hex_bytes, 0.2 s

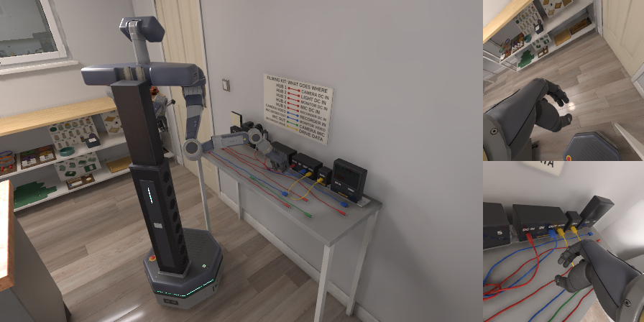R 161 747 1209, 6 99 13, 96 -2 -26, 23, tips 15 28 125, 24 66 126, 7 66 126, -10 40 66, -22 39 59. L -568 726 1758, 21 98 -8, 74 -21 -64, 23, tips 15 -28 124, 23 -66 125, 6 -66 125, -10 -40 66, -21 -39 60. Base. Camera 835, -2 49 87, 100 5 0

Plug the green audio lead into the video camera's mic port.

8175EB8078907B3477C1C800800800800800800800800800800800800800800800800800800800800800C33800800800800800800800800800800800800800800800800800800
